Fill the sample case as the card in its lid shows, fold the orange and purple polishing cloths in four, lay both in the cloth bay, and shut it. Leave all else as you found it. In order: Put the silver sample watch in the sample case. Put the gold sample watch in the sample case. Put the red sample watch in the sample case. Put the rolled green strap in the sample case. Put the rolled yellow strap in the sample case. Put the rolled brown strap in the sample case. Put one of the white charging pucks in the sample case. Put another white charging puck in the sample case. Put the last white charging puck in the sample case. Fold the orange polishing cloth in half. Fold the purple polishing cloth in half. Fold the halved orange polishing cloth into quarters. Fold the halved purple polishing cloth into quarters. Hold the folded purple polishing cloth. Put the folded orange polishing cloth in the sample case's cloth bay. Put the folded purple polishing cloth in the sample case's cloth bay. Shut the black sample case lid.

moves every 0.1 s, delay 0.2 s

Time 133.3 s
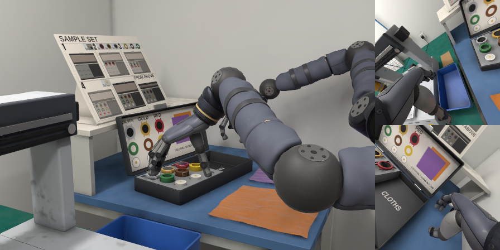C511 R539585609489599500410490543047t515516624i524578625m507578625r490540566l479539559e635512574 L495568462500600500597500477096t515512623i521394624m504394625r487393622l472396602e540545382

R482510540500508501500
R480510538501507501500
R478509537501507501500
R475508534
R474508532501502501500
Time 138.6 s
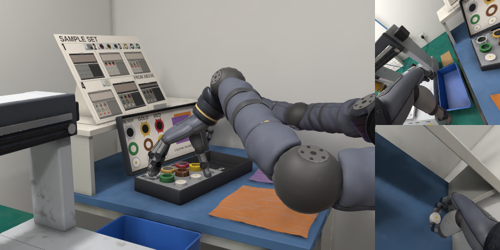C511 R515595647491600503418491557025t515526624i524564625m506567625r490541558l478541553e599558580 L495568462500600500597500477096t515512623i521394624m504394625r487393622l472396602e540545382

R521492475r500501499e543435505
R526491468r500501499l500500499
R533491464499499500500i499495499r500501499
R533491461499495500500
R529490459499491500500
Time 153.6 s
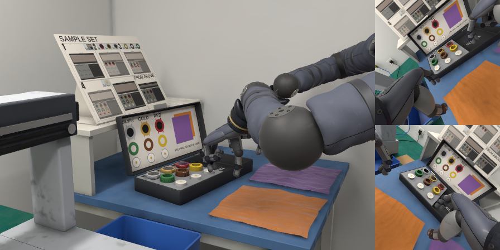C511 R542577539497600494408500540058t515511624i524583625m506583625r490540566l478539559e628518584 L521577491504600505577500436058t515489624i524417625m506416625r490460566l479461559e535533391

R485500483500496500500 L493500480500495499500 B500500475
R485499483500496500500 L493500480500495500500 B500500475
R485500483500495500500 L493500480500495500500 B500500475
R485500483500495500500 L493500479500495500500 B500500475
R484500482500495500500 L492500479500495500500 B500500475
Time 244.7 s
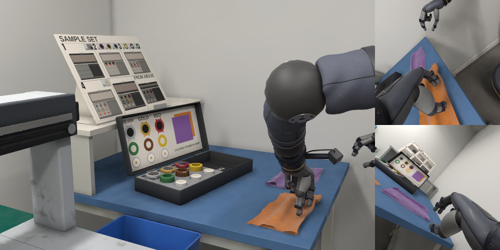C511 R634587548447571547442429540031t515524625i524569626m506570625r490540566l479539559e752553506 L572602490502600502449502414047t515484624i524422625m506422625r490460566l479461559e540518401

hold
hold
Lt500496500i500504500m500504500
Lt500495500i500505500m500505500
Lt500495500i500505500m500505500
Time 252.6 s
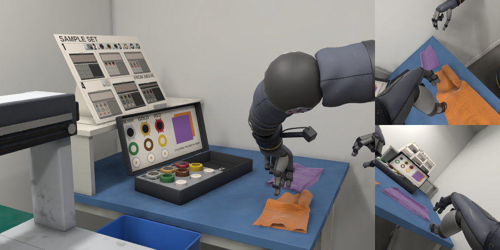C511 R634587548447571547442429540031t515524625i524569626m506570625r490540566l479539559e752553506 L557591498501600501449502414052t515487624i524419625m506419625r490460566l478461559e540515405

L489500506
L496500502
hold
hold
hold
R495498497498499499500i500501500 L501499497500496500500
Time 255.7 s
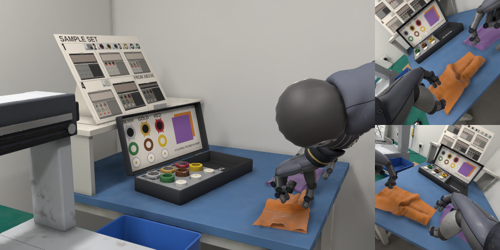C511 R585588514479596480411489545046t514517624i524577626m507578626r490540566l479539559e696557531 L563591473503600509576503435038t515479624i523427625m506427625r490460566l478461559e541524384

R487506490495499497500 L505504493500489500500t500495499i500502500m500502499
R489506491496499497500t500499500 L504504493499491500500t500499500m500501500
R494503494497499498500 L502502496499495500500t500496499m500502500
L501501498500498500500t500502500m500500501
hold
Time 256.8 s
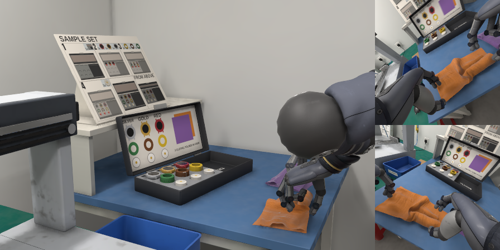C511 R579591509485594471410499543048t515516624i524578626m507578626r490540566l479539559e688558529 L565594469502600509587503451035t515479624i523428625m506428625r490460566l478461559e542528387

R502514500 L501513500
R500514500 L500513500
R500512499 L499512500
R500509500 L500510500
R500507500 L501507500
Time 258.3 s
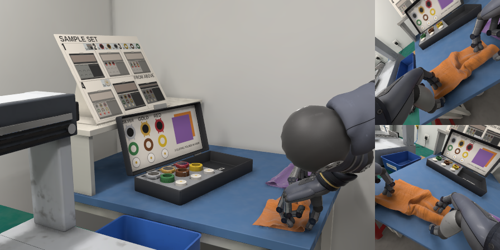C511 R581601509485594471410499543032t515522625i524569626m507570626r490540566l479539559e690561527 L565603470502600509587503451025t515474624i523434625m506435625r490460566l478461559e544532388

Rt500505500i500493500m500494500 L498500501t500497500i500504500m500505500
Rt500505500i500493500m500494500 L498500501t500496500i500504500m500505500
Rt500505500i500493500m500494500 L498500501t499496500i500504500m500505500
Rt500505500i500493500m500494500 L498500501t499496500i500504500m500505500
Rt500505499i500493499m500494499 L498500500t500496500i500505500m500505500
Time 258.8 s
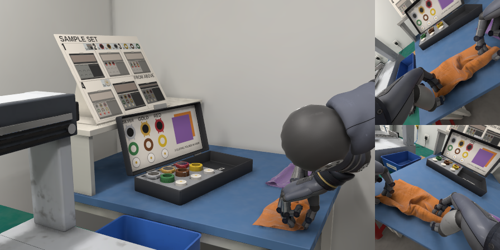C511 R581601509485594471410499543015t515529625i524558626m507560626r490540566l479539559e690561527 L563603470502600509587503451013t516469624i523440625m506442625r490460566l478461559e543532388

Rt500506500i500492499m500494500 L498500500t500496500i500505500m500505500e498496502
Ri499494499m500494500e500498503 Lt500496500i500505500m500506500e498496502
Rt500505500m500494500 Lt500496500i500505500m500506500
Rt500506499m500494499 Lt500495500i500505499
Rt500508499 Lt500494500i500506499m500502499
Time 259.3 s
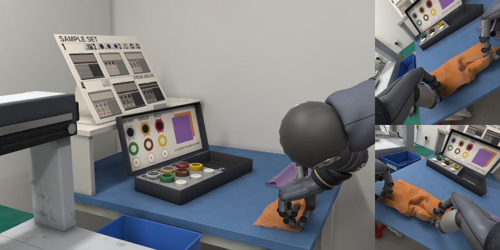C511 R581601509485595471410499543000t515536625i524549625m507551626r490540566l479539559e690560527 L562603471502600509587503451001t515464625i524447626m507449626r490460566l478461559e543531388

Rt501510498i499496499m499496498r500500499 Lt500496499i500502499m499503498
Rt501517495i498493497m498493496r500500497l500500498 Lt500489497i499504499m499507497r500500499
Rt502522492i497490496m498489494 Lt501483494i497507498m498510495r500500497l501500497
Rr500500497l501500497 Lt502479492i497509497m498512494
Rr500500497 Lm499511494r500500497
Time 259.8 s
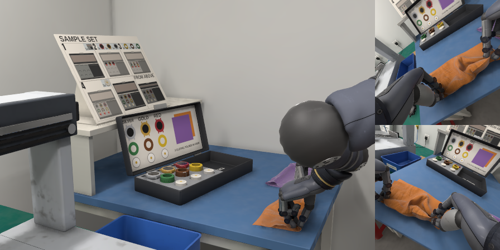C511 R581601509485594471410499543000t514537625i524548625m506549626r490540565l479539558e690560527 L563603471502600509587503451000t515463625i524451625m507451627r490460565l479461559e543531388

Rr500500497l501500498 Lr500500497l501500498
Rr500500497l500500498 Ll501500498
Rr500500497l500500498 Lr500500497l500500498
Rl500500498 Ll500500498
R500499500r500501498l500501498 L500501500r500499497l500500498
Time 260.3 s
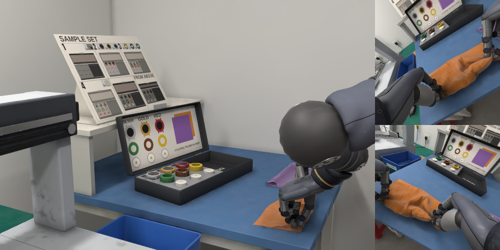C511 R581601509485594471410499543000t514538625i525547625m504548626r491540560l479539554e690560527 L563603471502600509587503451000t516462625i524454624m508452626r490460561l479461555e543531388

R500496501 L499497500l500499498
R500491502r499501498l500501499 L498492500
R500487502502500499500r499501499l500501499 L496488499r500499499l500499499
R501486502504500499500 L496485499l500499499
R501485503505500498500r500501499l500501499 L496484498t501484494r499499499l500499499
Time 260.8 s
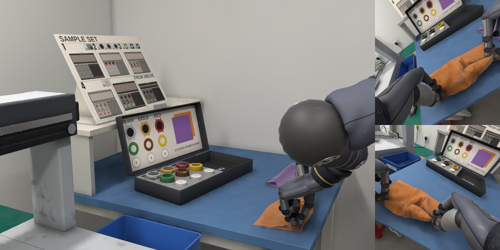C511 R581599510485595471410499543000t514538625i525547625m504548626r490541557l479541552e689559528 L562601471502600509587503451000t516459624i523455624m507454625r490459557l479460552e542529387

R502486504505500498500r500501499 L497484498r499499499l500499499
R502487504504500498500r500502499 L497486498r500499499
R502490504503500498500 L498489498t500495499i499500500m499499500r500499500
R501494502502500499500 L499494498i499499500m499496500r500500502l501501502
Lt499496499i499499500r500501504l501502504
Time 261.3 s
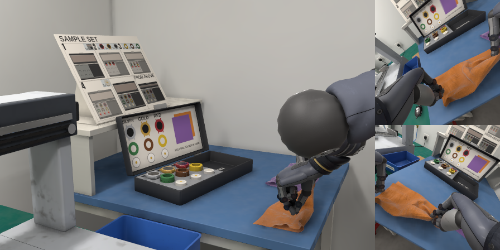C511 R582591512488597479410498543000t514538625i525547625m504548626r490542556l478542551e687556531 L560593470502600509587503451000t516459624i524453625m507456624r490458556l478458551e541526384

Lt500497499r500501505l501501504
Lt500498499i500499500m500498500r500501504l500501504
hold
Li501499500
Lt500497498m500500501l501500500
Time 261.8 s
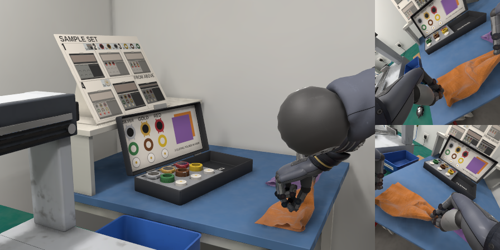C511 R582591512489597480410498543000t514538625i525547625m504548626r490543556l478542551e687556531 L560592469502600509587503451000t515459624i523452625m506452624r490459562l478460556e541525384

Lm500501500r500500499l501500499
Lt500497499i501496501m501500500
L501500501t500503500i502491502m500493501r500500501
L502501501t500514501i502482502m500483502r500500502l500500502
L503502501t500522501i501474501m500480501r500500503l500501502
L504502501t500518500m500482500l500501502
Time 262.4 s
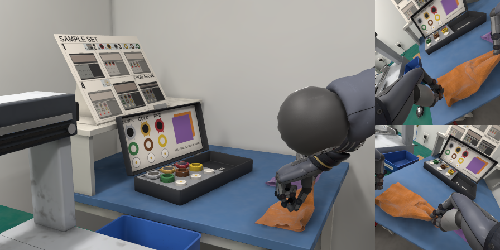C511 R582591512489597480410498543000t514538625i525547625m504548626r490543556l478542551e687556531 L560592469502600509587503451000t515461624i524449626m506447625r490459562l479461556e541525385

L505502502i499488498m500489499r500500502l500500502
L505502502i499496499
L505502502t500501500i499499499m500498500
L505502501
L505502501
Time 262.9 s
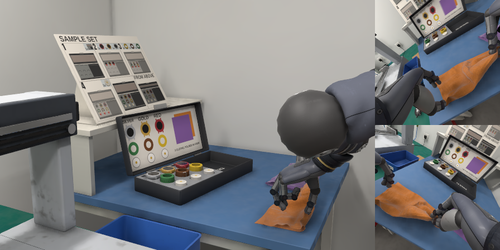C511 R582591512489597480410498543000t514538625i525547625m504548626r490543556l478542551e687556531 L562593470502600509587503451042t515482624i524425625m506425625r490459565l478461559e542527387

L504502502
L503501502e500499505
L503502501
L502505501
R500500500 L501510500
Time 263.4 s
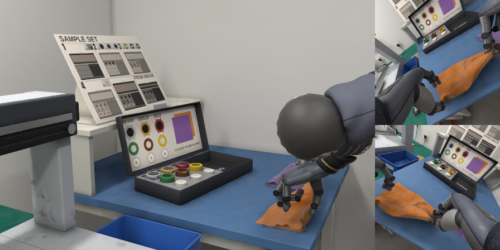C511 R582590512489597480410498543000t514538625i525547625m504548626r490543556l478542551e687556531 L565594471502600509587503451043t515482624i524425625m506425625r490459566l478461559e542528389

L500512500
L500513500
L500512500
L500511499
L500509499
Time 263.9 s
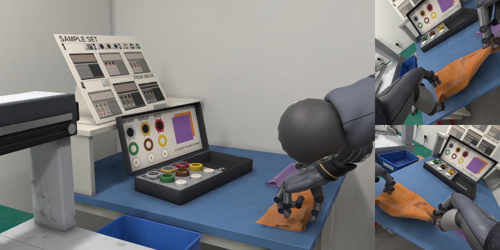C511 R582591512489597480410498543000t514538625i525547625m504548626r490543556l478542551e687556531 L565600471502600509587503451043t515482624i524425625m506425625r490459566l478461559e543531389

L500507500
hold
hold
hold
Lt500495500i500504500m500505500
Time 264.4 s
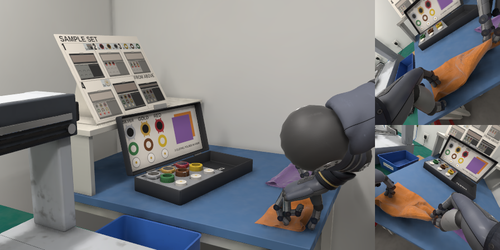C511 R582591512489597480410498543000t514538625i525547625m504548626r490543556l478542551e687556531 L565603471502600509587503451042t515482624i524425625m506425625r490459566l478461559e544532389

hold
Lt500495500i500504500m500505500
Lt500496500i500504500m500505500
Lt500496500i500504500m500505500
Lt500496500i500504500m500505500
Lt500496500i500504500m500505500
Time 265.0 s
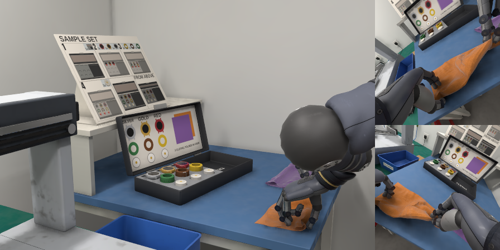C511 R582591512489597480410498543000t514538625i525547625m504548626r490543556l478542551e687556531 L565603471502600509587503451029t515476624i524431625m506432625r490459566l478461559e544532389

Lt500496500i500504500m500505500
Lt500496500i500504500m500505500
Lt500496500i500504500m500505500
Lt500496500i500504500m500505500
Lt500496500i500504500m500506500
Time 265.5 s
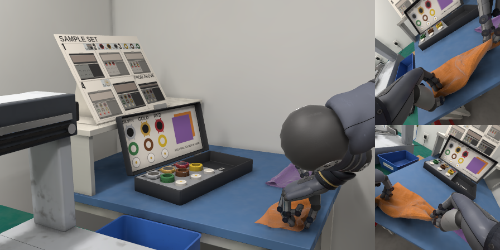C511 R582591512489597480410498543000t514538625i525547625m504548626r490543556l478542551e687556531 L565603471502600509587503451016t515470624i524437625m506440626r490459566l478461559e544532389

Lt500495500i500504500m500506500
Lt500495500i500504500m500506500
Lt500495500i500504500m500506500
Lt500495500i500505500m500506499
Lt500494499i500505500
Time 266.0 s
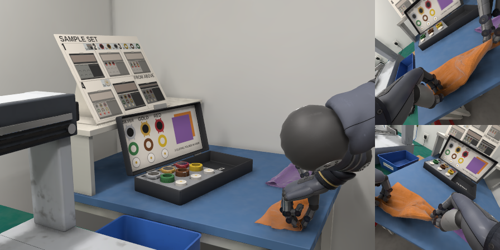C511 R582591512489597480410498543000t514538625i525547625m504548626r490543556l478542551e687556531 L565603471502600509587503451003t515464625i524443625m506448626r490459566l478461559e544532389

Lt500493500i500505500m500502499
Lt500496499i500506499
Li500507499
Lt500488496i498504498m499507497
Lt501481493i497506497m499510495r500500497l501500498
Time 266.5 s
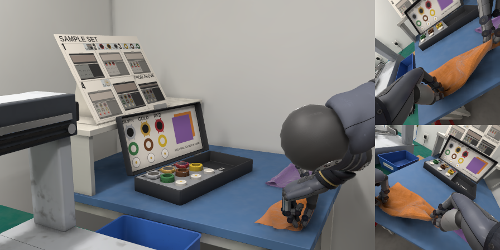C511 R582590512489597480410498543000t514538625i525547625m504548626r490543556l478542551e687556531 L565603471502600509587503451000t516463626i525449626m507449627r490459566l478461559e544532389

Lt501476492i497507497m498512494
Lt501476491r500500497l501500497
Li498507497r500500497
Ll501500498
Lr500500497l500500498
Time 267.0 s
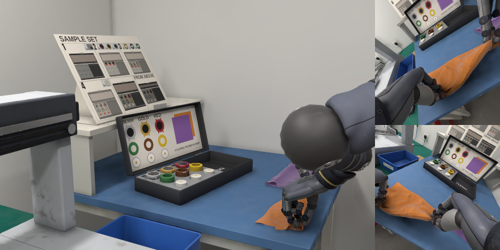C511 R582591512489597480410498543000t514538625i525547625m504548626r490543556l478542551e687556531 L565603471502600509587503451000t515463626i523451625m503451626r490459562l479461557e544532389

Ll500500498
Lr500499497l500500498
Ll500499498
Lr499499498
Lr499499498l500499499
Ll500499499
R500499500 L500498499r500499499
R501497500501501499500 L499491499500501499500r500499499l500499499e497492499
R502494500 L497483500
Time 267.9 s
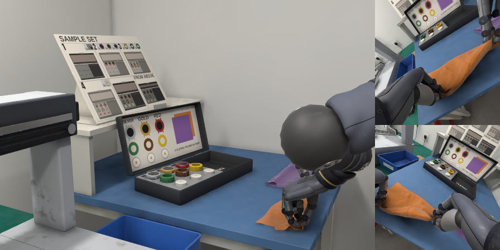C511 R582591512489597480410498543000t514538625i525547625m504548626r490543556l478542551e687556531 L565603471502600509587503451000t515463626i523451625m503452626r490458556l478459552e544532389

R503493500501502499500 L497477500501501499500
R504493501502502499500 L497476499502501498500
R504493500 L497476499
R504493500501501500500 L497477499502500499500
R504494500 L497480499502500499500
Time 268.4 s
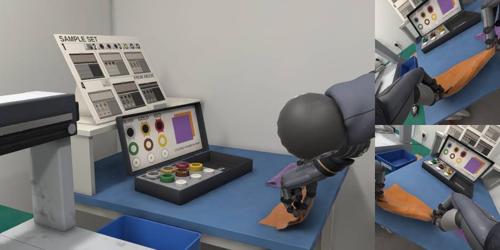C511 R583588513490598483411499545000t514538625i525547625m504548626r490543556l478542551e687555531 L564593471504599511586502449000t515462626i523451625m503452626r490457556l478458551e541526385

L498486499e497490495
R501499500 L499493500
hold
hold
hold
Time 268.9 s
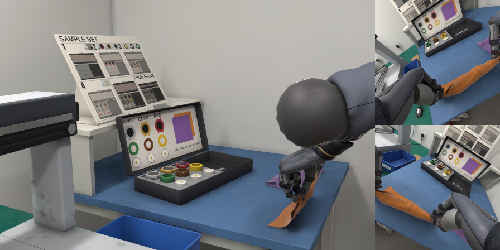C511 R584586513489598484411498546000t514538625i525547625m504548626r490543556l478542551e688555532 L563586470505599513586502449000t515462626i523451625m503452626r490457556l478458551e540522383

hold
R501492499500501498500 L501492499500500499500
R501484499500501497500 L501484498499499498500
R503478499500501497500 L501478496498499497500
R505476499500501496500 L503477495498499497500
R507475498499501496500e493487508 L505476495498499497500
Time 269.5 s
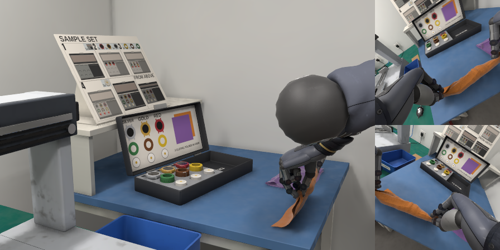C511 R585581512492598483412501547000t514538625i525547625m504548626r490543556l478542551e685553533 L563581470507599512587500450000t515462626i523451625m503452626r490457556l478458551e540520383

R509476498499500497500 L507477495498500497500
R510480497499500497500 L509480494
R510485496499500498500 L509484494499500498500
R506491497 L506491496
hold
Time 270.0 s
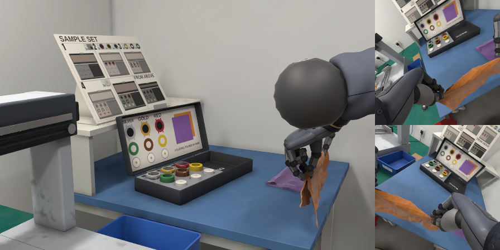C511 R589569511497598482412506548000t514538625i525547625m504548626r490543556l478542551e683548536 L567570467512599509587494450000t515462626i523451625m503452626r490457556l478458551e539515382

hold
hold
hold
hold
hold
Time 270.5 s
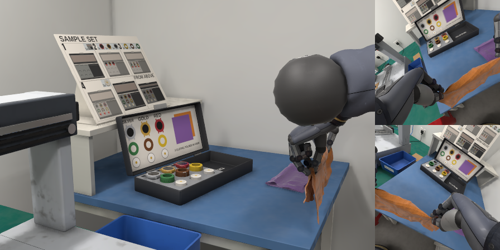C511 R590568511498598482412507548000t514538625i525547625m504548626r490543556l478542551e683548537 L567568466513599509587493451000t515462626i523451625m503452626r490457556l478458551e539514382

hold
hold
hold
hold
hold
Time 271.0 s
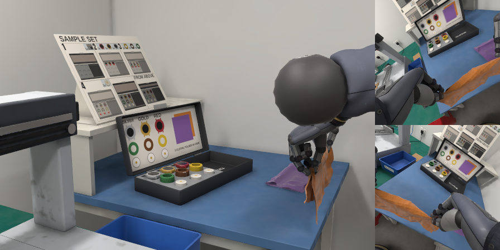C511 R590568511498598482412507548000t514538625i525547625m504548626r490543556l478542551e683548537 L567568466513599509587493451000t515462626i523451625m503452626r490457556l478458551e539514382

hold
hold
hold
hold
hold
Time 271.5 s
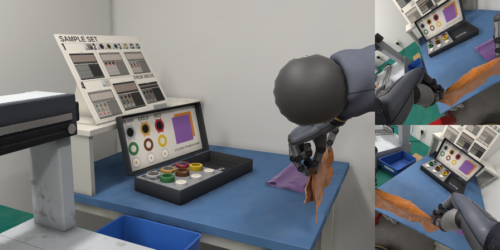C511 R590568511498598482412507548000t514538625i525547625m504548626r490543556l478542551e683548537 L567568466513599509587493451000t515462626i523451625m503452626r490457556l478458551e539514382

hold
hold
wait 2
R505500498499500499500 L505500497
R510501495 L509501495499500499500
R513503494499500498500 L512503494499500498500e499499501
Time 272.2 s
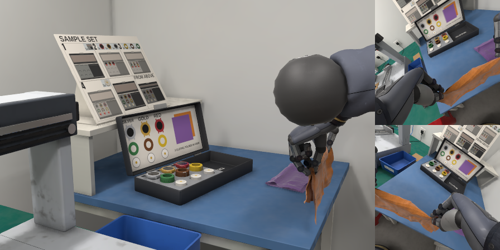C511 R590568511498598482412507548000t514538625i525547625m504548626r490543556l478542551e684548537 L567568466513599509587493451000t515462626i523451625m503452626r490457556l478458551e539515382

R514504494499500498500 L513504494499500498500
R514506493499500498500 L514505493499500498500
R513507493499500498500 L513506493499500498500
R513509494499500498500 L512508494499500498500
R513511494499500498500 L512511494499500498500
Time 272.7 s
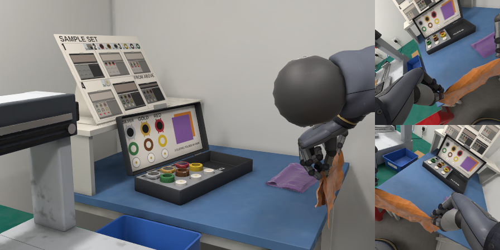C511 R597570507501598480413511548000t514538625i525547625m504548626r490543556l478542551e688549536 L574570463516598507587490451000t515462626i523451625m503452626r490457556l478458551e539516383

R512515494 L512514494
R510518495 L511517494499500499500
R506521497 L508519496
R502521499501500501500 L504520498500500501500
R497522501502500502500 L500521499501500502500e502509500
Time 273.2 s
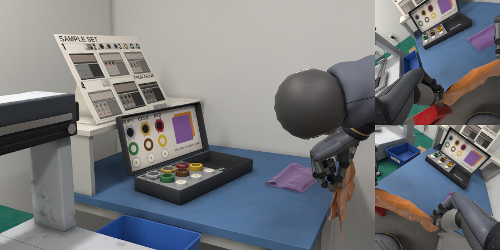C511 R603578504503598479413513547000t514538625i525547625m504548626r490543556l478542551e694553534 L580577460518598506586487451000t515462626i523451625m503452626r490457556l478458551e540521384

R495522503502500503500 L498522500502500503500e503509500
R492520504502500504500 L496522502502500503500e503510500
R491518505502500504500 L495520502502500503500e503509499
R488515506502500503500 L492517504502500504500
R485513507502501503500 L490515505501500504500i498507497
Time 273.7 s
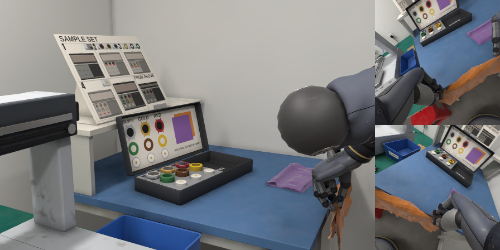C511 R601589505498598482412507548000t514538625i525547625m504548626r490543556l478542551e697557531 L579589460514599508587491451000t515462626i523451625m503452626r490457556l478458551e542526384

R483512508502501503500 L487513506501500503500
R482510509502501502500 L485511507501500503500
R483508508502501502500 L484510508501500503500
R484508508502500502500 L484509508501500503500
R485508507502500502500e490500499 L485508508501500503500
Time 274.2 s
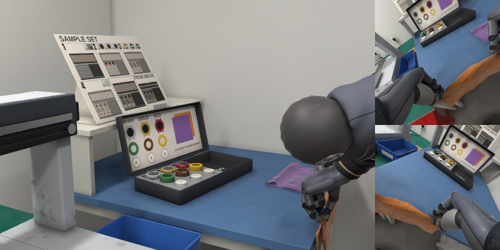C511 R592596509494599485413502549000t514538625i525547625m504548626r490543556l478542551e693559529 L573596463508599510587498451000t515462626i524451625m503452626r490457556l478458551e542529384

R486507507502500501500 L487507507500500502500
R486506507502500501500 L488506506500500502500
R487504507 L488505506500500502500
R489504506501500501500 L489504505500500502500e499498504
R490503504501500501500 L491503505e499497504
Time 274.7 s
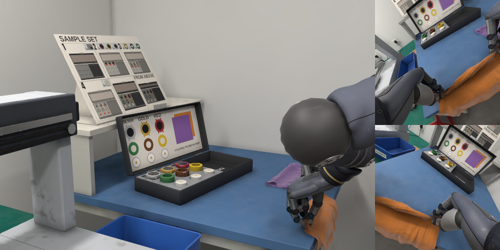C511 R584600513492599488413498549000t514538625i525547625m504548626r490543556l478542551e687559528 L565600467504599511587502451000t515462626i524451625m503452626r490457556l478458551e543529385

R494502503501500501500 L494502503500500501500
hold
hold
hold
hold
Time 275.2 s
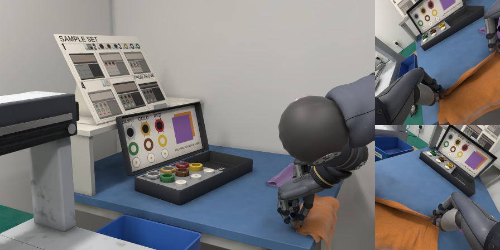C511 R581601515491599489413497549000t514538625i525547625m504547626r490543556l478542551e686559528 L562602469502599510587503451000t515462626i524451625m503452626r490457556l478458551e542529386

hold
hold
hold
hold
hold
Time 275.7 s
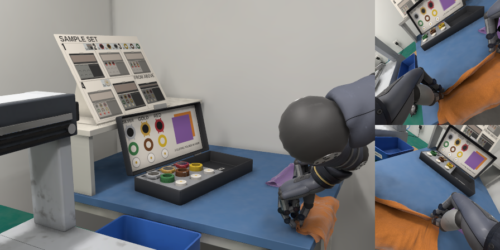C511 R581601515490599489413497549000t514538625i525547625m504547626r490543556l478542551e686559528 L562601469502599510587503451000t515462626i524451625m503452626r490457556l478458551e542529386

L500502500501500503500
L500503501501500507500
L500504501500500508500
L500503501500500508500i498504498m502509495
Lt502486495i499498500m503502497r500501502l500501501
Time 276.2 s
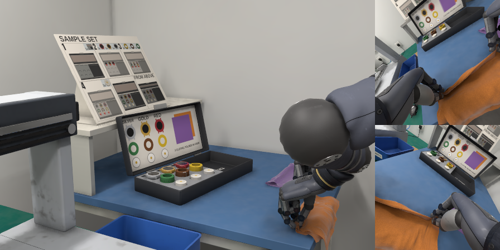C511 R581601515491599489413497549000t514538625i525547625m504547626r490543556l478542551e686559528 L562602469496599512587509451000t515462626i524451625m503452626r490457556l478458551e543531388

Lt501502498i500489501m502490499r500502507l501502505
Lt500513499i501482501m501481500r500502506
L499501500t499517500i500483500m500481500l501501506
Lt499513500i500487499r500500502
Lt499508500i500495499m500496500r500500502l500500503
